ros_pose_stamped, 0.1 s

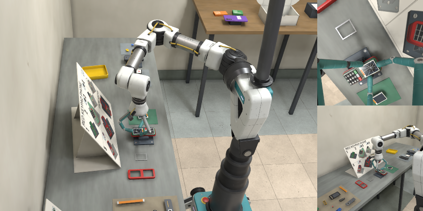R 469 -116 12, 0 0 -100, 46 -89 0, 40, tips 0 -27 168, 22 13 167, -23 13 168. Camera 666 1150 1266, -17 -75 -64, -98 16 7
pose: {position: {x: 0.4693, y: -0.1162, z: 0.0121}, orientation: {x: -0.971, y: -0.238, z: -0.001, w: 0.001}}
gripper: {position: 0.0402}
thumb: {thumb_x: 0.0000, thumb_y: -0.0270, thumb_z: 0.1678}
index: {index_x: 0.0223, index_y: 0.0130, index_z: 0.1674}
middle: {middle_x: -0.0230, middle_y: 0.0133, middle_z: 0.1678}

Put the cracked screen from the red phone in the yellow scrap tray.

pose: {position: {x: 0.4694, y: -0.1167, z: 0.0118}, orientation: {x: -0.971, y: -0.239, z: -0.001, w: 0.001}}
gripper: {position: 0.0376}
thumb: {thumb_x: 0.0000, thumb_y: -0.0266, thumb_z: 0.1676}
index: {index_x: 0.0204, index_y: 0.0124, index_z: 0.1674}
middle: {middle_x: -0.0220, middle_y: 0.0133, middle_z: 0.1678}
